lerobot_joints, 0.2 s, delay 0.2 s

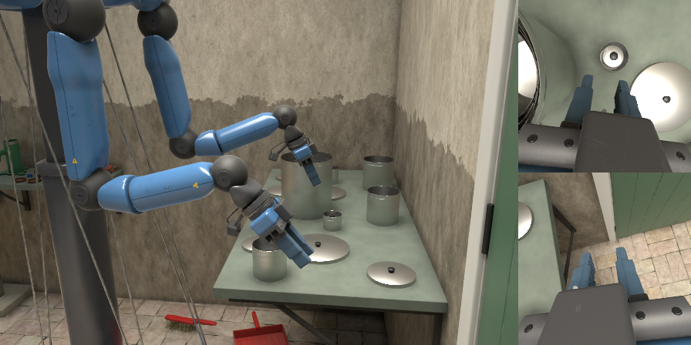R joints 5 -8 113 0 -63 0, 529 -253 170, 67 -6 -74, -8 -100 0, 30. L joints 9 2 108 -2 -85 3, 528 292 164, 41 9 -91, 22 -98 0, 30. Torso joints 769. Base. Camera 583 -1070 584, -16 95 -28, 99 16 -3
{"right_j1.pos": 4.7, "right_j2.pos": -8.2, "right_j3.pos": 113.3, "right_j4.pos": -0.1, "right_j5.pos": -63.2, "right_j6.pos": 0.1, "right_grip.pos": 32, "left_j1.pos": 8.9, "left_j2.pos": 2.2, "left_j3.pos": 107.9, "left_j4.pos": -1.7, "left_j5.pos": -85.4, "left_j6.pos": 3.4, "left_grip.pos": 32, "t1.pos": 769.3, "forward.pos": 0.0, "left.pos": 0.0, "turn_left.pos": 0.0}

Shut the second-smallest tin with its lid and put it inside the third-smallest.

{"right_j1.pos": 4.7, "right_j2.pos": -8.2, "right_j3.pos": 113.4, "right_j4.pos": -0.1, "right_j5.pos": -63.2, "right_j6.pos": 0.1, "right_grip.pos": 32, "left_j1.pos": 18.2, "left_j2.pos": -8.1, "left_j3.pos": 127.0, "left_j4.pos": 8.1, "left_j5.pos": -96.0, "left_j6.pos": -18.5, "left_grip.pos": 32, "t1.pos": 769.3, "forward.pos": 0.0, "left.pos": 0.0, "turn_left.pos": 0.0}
